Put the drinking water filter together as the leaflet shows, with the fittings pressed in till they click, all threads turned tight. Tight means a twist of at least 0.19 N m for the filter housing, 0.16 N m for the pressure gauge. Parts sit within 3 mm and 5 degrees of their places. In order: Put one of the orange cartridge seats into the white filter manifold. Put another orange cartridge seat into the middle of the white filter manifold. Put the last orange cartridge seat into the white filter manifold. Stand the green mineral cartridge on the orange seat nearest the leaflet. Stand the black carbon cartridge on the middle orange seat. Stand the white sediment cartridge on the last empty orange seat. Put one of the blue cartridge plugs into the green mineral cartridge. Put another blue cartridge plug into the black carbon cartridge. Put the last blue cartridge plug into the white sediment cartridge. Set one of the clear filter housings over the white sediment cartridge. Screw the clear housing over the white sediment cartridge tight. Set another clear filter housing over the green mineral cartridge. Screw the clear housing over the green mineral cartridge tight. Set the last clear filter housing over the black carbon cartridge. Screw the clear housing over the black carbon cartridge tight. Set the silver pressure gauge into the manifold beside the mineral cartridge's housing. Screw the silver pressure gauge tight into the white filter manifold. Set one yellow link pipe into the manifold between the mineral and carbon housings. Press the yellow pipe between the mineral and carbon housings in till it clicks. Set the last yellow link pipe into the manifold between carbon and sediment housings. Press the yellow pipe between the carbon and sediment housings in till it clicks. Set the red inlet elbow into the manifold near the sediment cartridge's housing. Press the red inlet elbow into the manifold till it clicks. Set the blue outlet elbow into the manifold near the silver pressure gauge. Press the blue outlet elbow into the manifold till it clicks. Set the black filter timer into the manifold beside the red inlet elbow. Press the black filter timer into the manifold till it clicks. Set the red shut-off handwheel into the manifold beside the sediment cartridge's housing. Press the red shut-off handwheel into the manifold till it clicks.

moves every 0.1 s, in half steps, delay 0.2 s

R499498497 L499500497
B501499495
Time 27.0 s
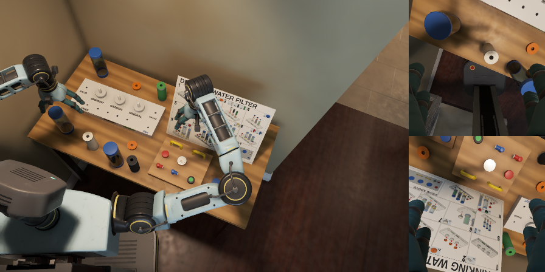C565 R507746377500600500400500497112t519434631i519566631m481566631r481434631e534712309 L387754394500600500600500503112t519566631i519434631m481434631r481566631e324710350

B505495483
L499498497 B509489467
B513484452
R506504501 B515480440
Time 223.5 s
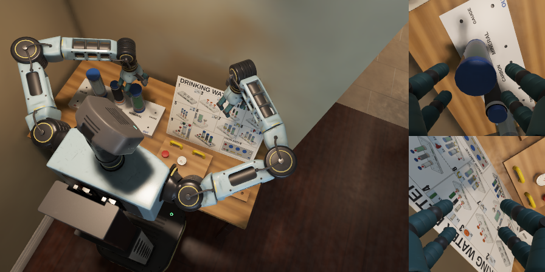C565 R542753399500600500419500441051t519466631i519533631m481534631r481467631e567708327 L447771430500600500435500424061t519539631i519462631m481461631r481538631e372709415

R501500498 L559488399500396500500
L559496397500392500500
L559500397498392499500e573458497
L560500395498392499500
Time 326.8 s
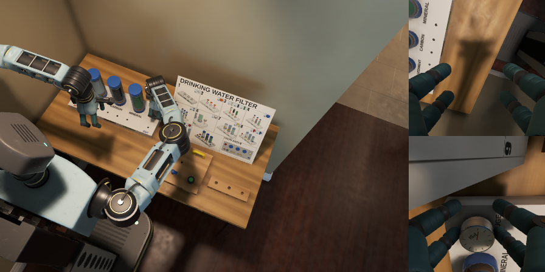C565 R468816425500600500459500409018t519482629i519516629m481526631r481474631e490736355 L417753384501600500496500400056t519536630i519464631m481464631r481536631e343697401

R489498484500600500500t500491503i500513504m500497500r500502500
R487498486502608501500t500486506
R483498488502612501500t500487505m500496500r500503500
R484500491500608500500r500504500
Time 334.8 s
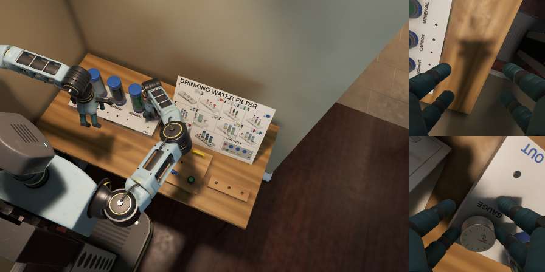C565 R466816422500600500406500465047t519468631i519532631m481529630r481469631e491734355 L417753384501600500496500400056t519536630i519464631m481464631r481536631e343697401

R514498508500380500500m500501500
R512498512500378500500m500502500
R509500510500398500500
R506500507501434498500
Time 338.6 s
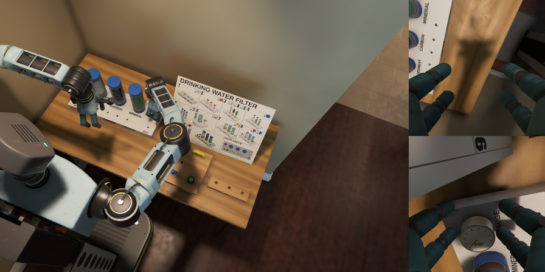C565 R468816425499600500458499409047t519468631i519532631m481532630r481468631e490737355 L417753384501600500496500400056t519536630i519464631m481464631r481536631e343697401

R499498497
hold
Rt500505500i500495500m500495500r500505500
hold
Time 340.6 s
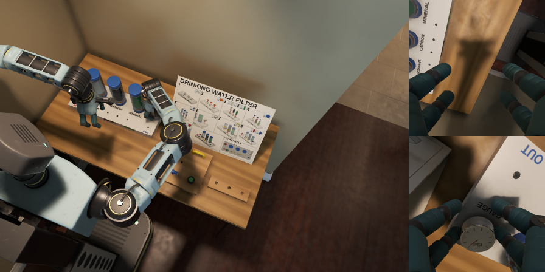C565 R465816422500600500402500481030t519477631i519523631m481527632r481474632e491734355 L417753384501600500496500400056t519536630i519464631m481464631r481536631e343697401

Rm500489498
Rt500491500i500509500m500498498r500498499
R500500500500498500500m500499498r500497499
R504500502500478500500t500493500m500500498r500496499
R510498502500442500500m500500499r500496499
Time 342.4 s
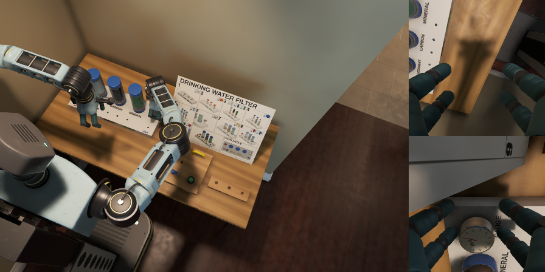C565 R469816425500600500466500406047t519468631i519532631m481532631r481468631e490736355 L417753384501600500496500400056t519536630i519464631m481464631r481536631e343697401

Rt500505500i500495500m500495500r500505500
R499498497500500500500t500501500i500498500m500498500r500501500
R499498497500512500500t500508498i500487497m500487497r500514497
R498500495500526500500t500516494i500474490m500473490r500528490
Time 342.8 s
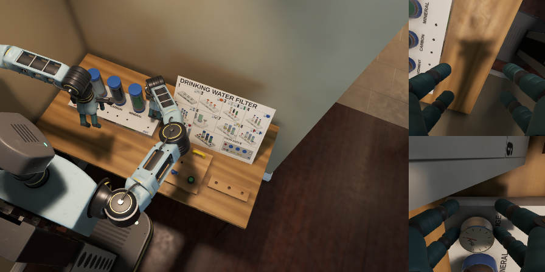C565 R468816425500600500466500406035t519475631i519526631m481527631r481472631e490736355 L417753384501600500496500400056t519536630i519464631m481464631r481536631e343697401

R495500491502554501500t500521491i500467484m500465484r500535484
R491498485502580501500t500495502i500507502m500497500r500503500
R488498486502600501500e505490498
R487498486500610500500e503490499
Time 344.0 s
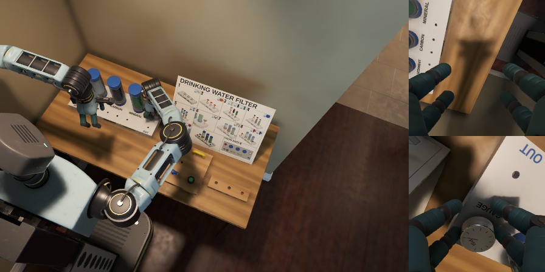C565 R465816422500600500402500482030t519477631i519523631m481527632r481474632e491734355 L417753384501600500496500400056t519536630i519464631m481464631r481536631e343697401

R500500500500498500500t500491500i500509500m500499498r500499499
Rm500500498r500498499
R504500500500476500500m500500498r500497499
R510498502500440500500m500500499r500497499
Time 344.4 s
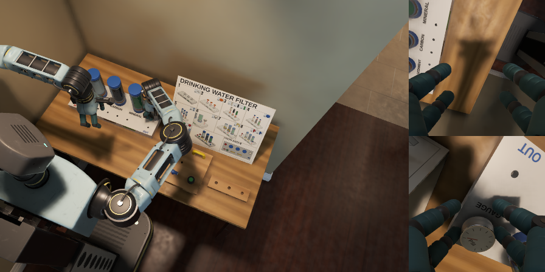C565 R465816422500600500402500481044t519469631i519530631m481528631r481472631e491734355 L417753384501600500496500400056t519536630i519464631m481464631r481536631e343697401

R514498504500408500500m500501500r500496500
R517498507500388500500m500501500
R515498511500380500500m500502500
R512498512500378500500m500502501
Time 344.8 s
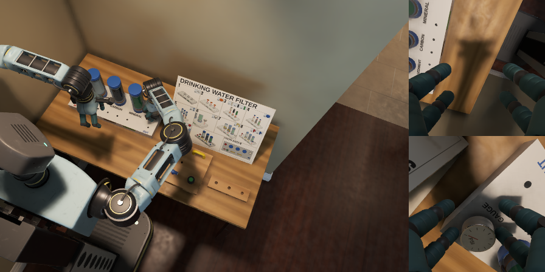C565 R467816423500600500417500444048t519468631i519532631m481529630r481469631e491735355 L417753384501600500496500400056t519536630i519464631m481464631r481536631e343697401

R509500510501398498500m500502501
R504498506501434498500
hold
hold
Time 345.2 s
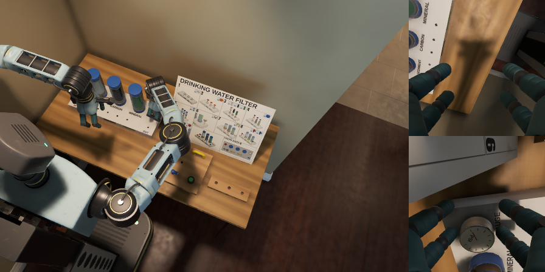C565 R468816425500600500461500408048t519468631i519532631m481532631r481468631e490736355 L417753384501600500496500400056t519536630i519464631m481464631r481536631e343697401

hold
hold
Rt500505500i500495500m500495500r500505500
hold
Rt500505500m500495500r500505500
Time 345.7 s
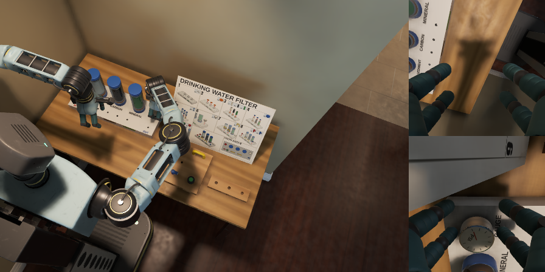C565 R468816425500600500466500406046t519469631i519531631m481531631r481469631e490736355 L417753384501600500496500400056t519536630i519464631m481464631r481536631e343697401

Rt500505500i500495500m500495500r500505500
R500500496500510500500t500501500i500499500m500498500r500501500
R498500495500526500500t500508497i500487496m500486496r500514496
R496500489500554500500t500517494i500473490m500471489r500529489
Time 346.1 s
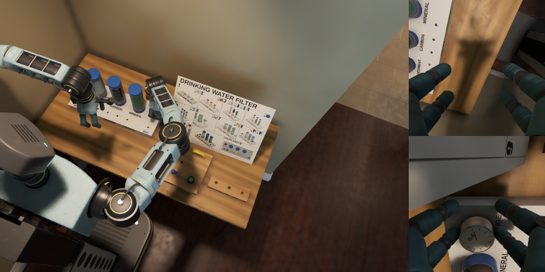C565 R468816425500600500465500406035t519475631i519526631m481527631r481472631e490736355 L417753384501600500496500400056t519536630i519464631m481464631r481536631e343697401

R493498486500580500500t500523490i500465483m500462482r500538482
R489498484502600501500t500514494i500477489m500466484r500534485
R487498486502608501500t500487506i500519508m500498501r500502501
R485498489502612501500m500497500r500503501
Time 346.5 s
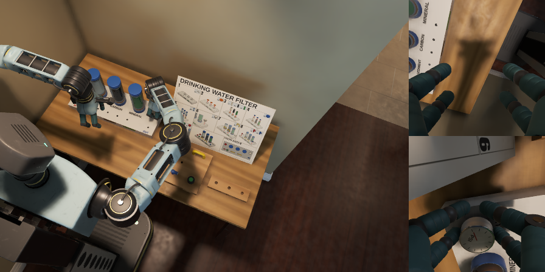C565 R467816423500600500433500426000t519491625i519502622m481525631r481475631e491736355 L417753384501600500496500400056t519536630i519464631m481464631r481536631e343697401

R484498491500608500500e494492504
R487500494499578502500m500494500e491492507
R493500497499544502500m500493499r500505499e494496504
Rm500492499
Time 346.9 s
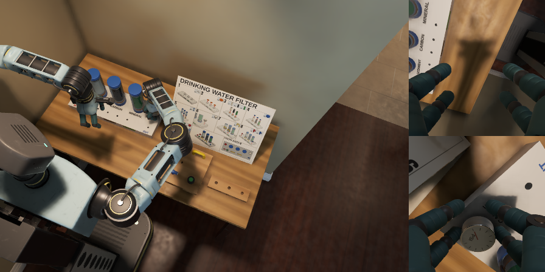C565 R465816422500600500403500474028t519477631i519522631m481528632r481474632e491734355 L417753384501600500496500400056t519536630i519464631m481464631r481536631e343697401

R499500497i500501500r500506499
Rm500491499
Rm500490498r500507499
Rm500489498
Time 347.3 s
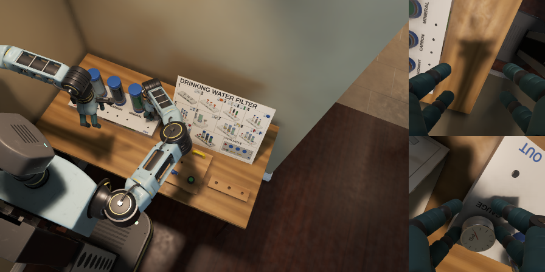C565 R465816422499600500402499482030t519477632i519524631m481527632r481474632e491734355 L417753384501600500496500400056t519536630i519464631m481464631r481536631e343697401

Rt500491500i500508500m500498498r500498499
Rm500500498r500497498
R504500500500478500500r500496498
R510498502501442498500m500500499r500496499
R514498504501408498500i500502500m500501499
R515498506500388500500m500501499r500498501
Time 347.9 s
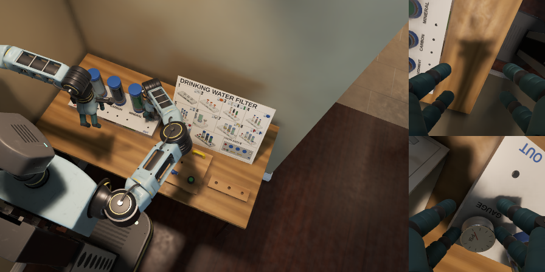C565 R465816422499600500403499476046t519468632i519531631m481529631r481471630e491734355 L417753384501600500496500400056t519536630i519464631m481464631r481536631e343697401

R513498510500380500500
R512498514500378500500m500502501
R508500512501398498500m500502501
R506500507501434498500m500502501
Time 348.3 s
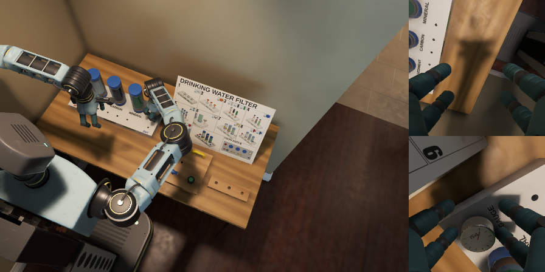C565 R468816424499600500440500420047t519468631i519532631m481530630r481468631e491735355 L418753384501600500496500400056t519536630i519464631m481464631r481536631e343697401

hold
hold
hold
R499498497
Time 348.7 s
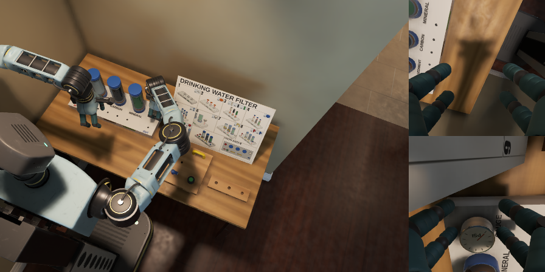C565 R469816425500600500465500406047t519468631i519532631m481532631r481468631e490736355 L417753384501600500496500400056t519536630i519464631m481464631r481536631e343697401

R499498497500500500500t500506500i500495500m500495500r500505500
hold
Ri500495500m500495500r500505500
Rt500504500i500495500m500495500r500505500
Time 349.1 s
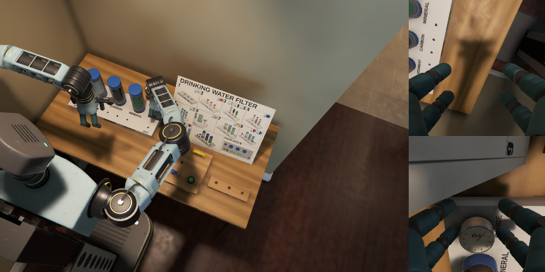C565 R469816425500600500466500406039t519473632i519528631m481528631r481472631e490736355 L417753384501600500496500400056t519536630i519464631m481464631r481536631e343697401

Rt500504499i500495499m500495499r500505499
R499498497500510500500t500511496i500483495m500484495r500517495
R498498495500526500500t500517493i500474489m500473490r500528489
R494498489500554500500i500478491
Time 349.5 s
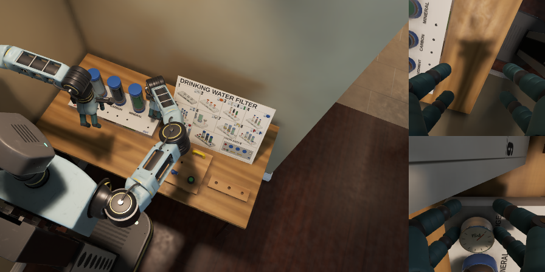C565 R469816425500600500465500406027t519478630i519522630m481527631r481473631e490736355 L417753384501600500496500400056t519536630i519464631m481464631r481536631e343697401

R491498485500580500500t500492503i500510503m500497500r500503500
R489498484500600500500
R487498486500608500500m500496501
R483498488502612501500m500494500r500505500
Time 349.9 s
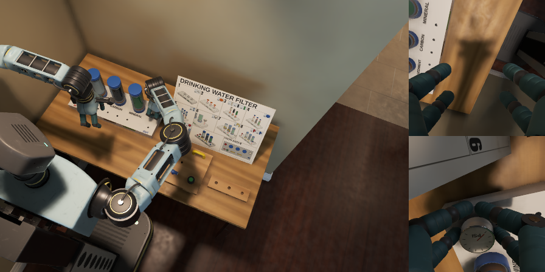C565 R467816423500600500428500431023t519479630i519518629m481527631r481473631e491735355 L418753384501600500496500400056t519536630i519464631m481464631r481536631e343697401

R484500491502608501500r500506500
R487500494500578500500m500493499
R493500497500544500500m500492499r500506499
Rm500491498r500507498
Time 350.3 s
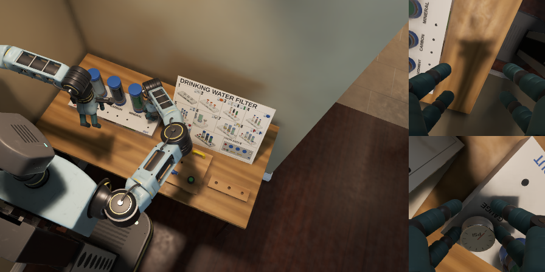C565 R465816422500600500403500477030t519476631i519523631m481527632r481474632e491735354 L417753384501600500496500400056t519536630i519464631m481464631r481536631e343697401

Rm500490498
hold
Rm500489498r500508498
Rt500491500i500509500m500498498r500499498
Rm500499498r500497498
R503500499500492500500t500493500m500500498r500497499
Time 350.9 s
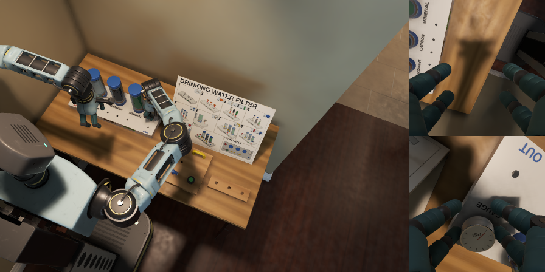C565 R465816422500600500402500481031t519476631i519523631m481527632r481474632e491735355 L417753384501600500496500400056t519536630i519464631m481464631r481536631e343697401

R504498500500480500500m500500499r500496500
R505498498500474500500m500500499
Rm500500499r500497501
Rm500501500
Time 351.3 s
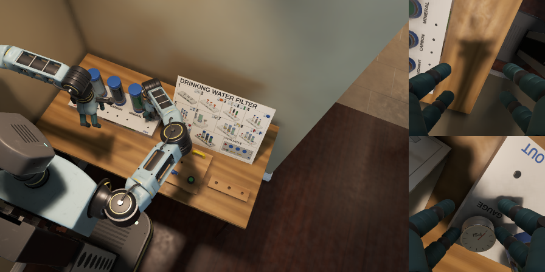C565 R465816422500600500404500474047t519468631i519531631m481529630r481470630e491735354 L417753384501600500496500400056t519536630i519464631m481464631r481536631e343697401

hold
Rm500501501
Rm500502501
Rt500505500i500496501m500496501r500505500
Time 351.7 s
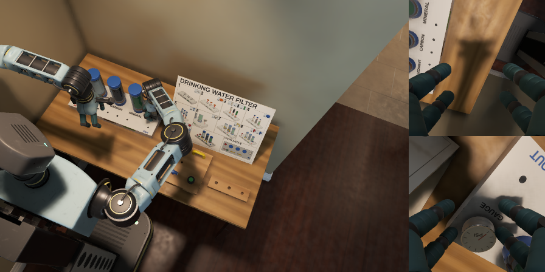C565 R466816422500600500405500470047t519468631i519531631m481531631r481468631e492735354 L417753384501600500496500400056t519536630i519464631m481464631r481536631e343697401

hold
Rt500505500i500495500m500495500r500505500
Rt500505500i500495500m500500499r500505500
R498498499500502500500t500504499i500493498m500493498r500507498
R496498498500514500500t500513496i500479493m500477493r500522493e495494502
R494498498500526500500t500522491i500466484m500462484r500535484
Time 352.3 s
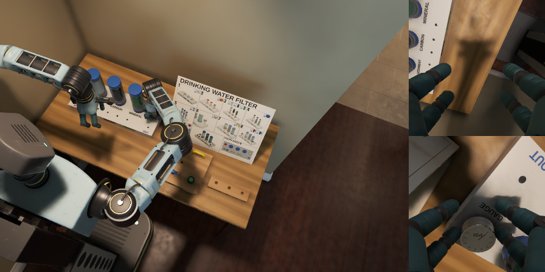C565 R466816422500600500405500470035t519475631i519526631m481529631r481474631e492735354 L417753384501600500496500400056t519536630i519464631m481464631r481536631e343697401

R494498498500524500500t500520492i500470485m500462483r500536483
Rt500491503i500514505m500496500r500501500
Rt500485506
Rt500487505m500495500
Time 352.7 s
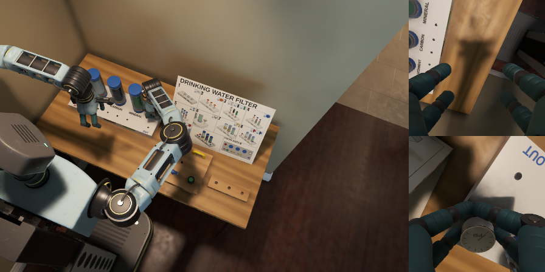C565 R465816422500600500402500480000t519491625i519502622m481526631r481476631e491734355 L417753384501600500496500400056t519536630i519464631m481464631r481536631e343697401

Rr500503500
Rm500493499r500504500
Rt500491500i500510501m500502500r500495500
Rr500494499
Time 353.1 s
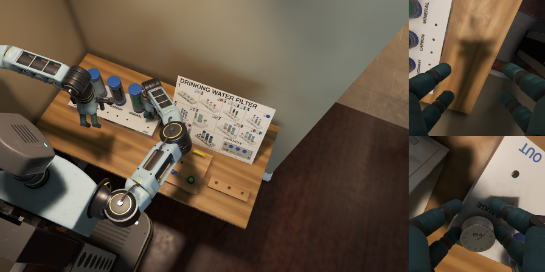C565 R465816422500600500402500481030t519477631i519523631m481527632r481473631e491734355 L417753384501600500496500400056t519536630i519464631m481464631r481536631e343697401

R501500498500498500500m500504499r500493499
Ri500504500r500497500
hold
Rm500501500
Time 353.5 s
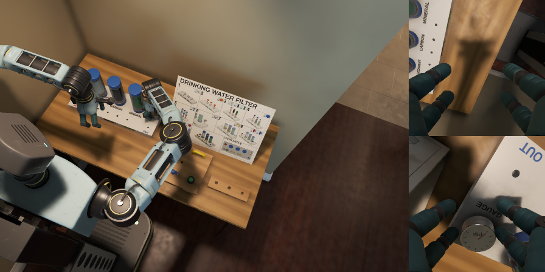C565 R465816422500600500402500481046t519468631i519531631m481531631r481468631e491734355 L417753384501600500496500400056t519536630i519464631m481464631r481536631e343697401

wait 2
Rt500505500i500495500m500495500r500505500
hold
Rt500505500i500495500r500505500
Rt500505500i500494500m500501500r500505500
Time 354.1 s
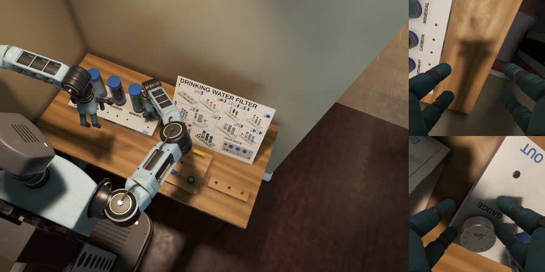C565 R465816422500600500402500481042t519471631i519529631m481529631r481470631e491734355 L417753384501600500496500400056t519536630i519464631m481464631r481536631e343697401

R501498498t500504499i500493498m500494499r500507498
Rt500514496i500478493m500477493r500523493
Rt500522491i500465483m500462483r500536483
Rt500521491i500469484m500461482r500537482
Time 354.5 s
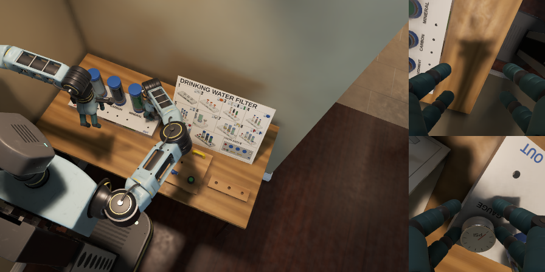C565 R465816422500600500402500480025t519478630i519520630m481528631r481475631e491734355 L417753384501600500496500400056t519536630i519464631m481464631r481536631e343697401

Rt500490504i500515505m500496500r500501500
Rm500496501
R499498497500498500500t500478505i500529508m500504501r500492501
Rm500504500r500491500
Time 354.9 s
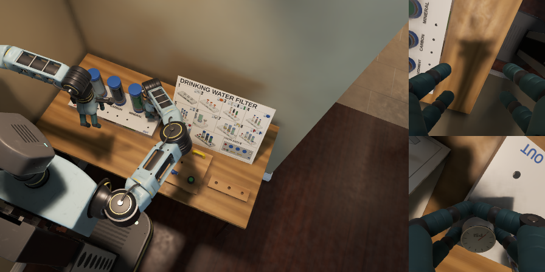C565 R465816422500600500402500480015t519482630i519513628m481528631r481474631e491734355 L417753384501600500496500400056t519536630i519464631m481464631r481536631e343697401

Rm500504499r500491500
Rt500497500r500497500
hold
hold
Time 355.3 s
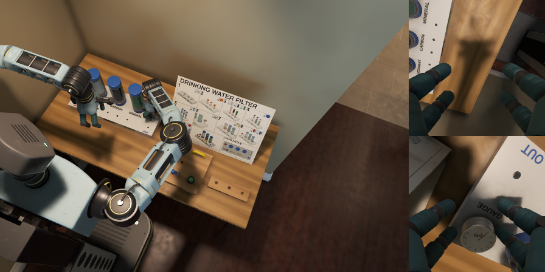C565 R465816422500600500402500480047t519468631i519531631m481532631r481467631e491734355 L418753384501600500496500400056t519536630i519464631m481464631r481536631e343697401

R500498500t500505500i500495500m500495500r500505500
R500498500502498501500r500505500
Rt500505500i500495500r500505500
Rt500505500i500495500m500495500r500506500
Rt500501500i500499500m500499500r500502500
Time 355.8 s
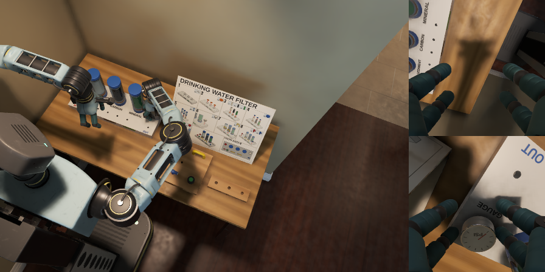C565 R465816422499600500402499479038t519473631i519527631m481529631r481471631e491734355 L417753384501600500496500400056t519536630i519464631m481464631r481536631e343697401

Rt500508498i500487497m500487497r500513497
Rt500516494i500474490m500472490r500527490
Rt500521491i500467484m500464484r500534484
Rt500495502i500508502m500496500r500502500
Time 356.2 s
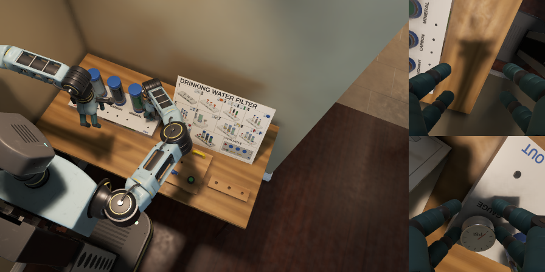C565 R465816422499600500402499479009t519485628i519510627m481527631r481475631e491734355 L417753384501600500496500400056t519536630i519464631m481464631r481536631e343697401

Rm500496500
Rt500479505i500529508m500504500r500492500
R499498497501502498500m500504500r500492500
Rm500505500r500492499
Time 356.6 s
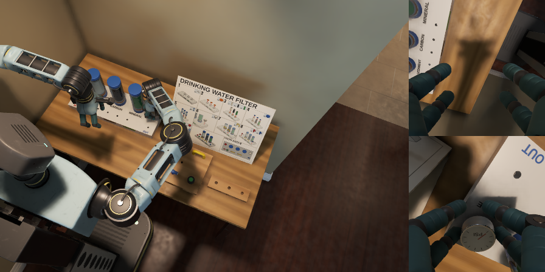C565 R465816422499600500402499479035t519473631i519525631m481529631r481472631e491734355 L417753384501600500496500400056t519536630i519464631m481464631r481536631e343697401

Rm500503500r500497500
R499500497500502500500m500501500
Rr500501500
hold
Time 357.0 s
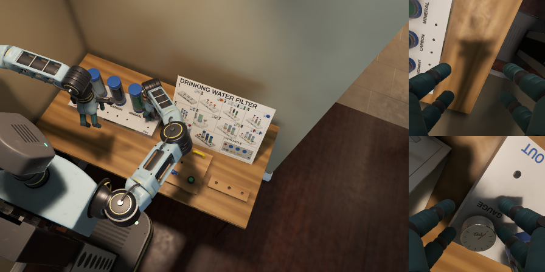C565 R465816422500600501402500480047t519468631i519532631m481532631r481467631e491734355 L417753384501600500496500400056t519536630i519464631m481464631r481536631e343697401

Rr500501500
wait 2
Rt500505500i500495500m500495500r500505500
hold
Rt500505500i500495500m500495500r500505500
Rt500505500i500495500m500495500r500505500
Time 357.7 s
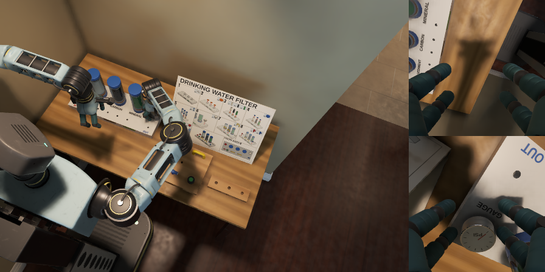C565 R465816422500600500402500480040t519472631i519528631m481529631r481471631e491734355 L417753384501600500496500400056t519536630i519464631m481464631r481536631e343697401

Rt500501500i500499500m500499500r500502500
Rt500507498i500487497m500487497r500512497
R501498498t500516494i500475490m500473490r500526490
Rt500521492i500467485m500464485r500534485
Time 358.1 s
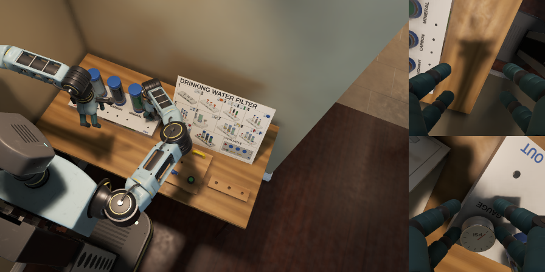C565 R465816422500600500402500480032t519476631i519524631m481528631r481474631e491734355 L417753384501600500496500400056t519536630i519464631m481464631r481536631e343697401

Rt500512495i500480490m500469487r500529488
Rt500488505i500518507m500496500r500501501
Rt500477506i500530509m500505500r500492501
R499498497500502500500m500506500r500491500
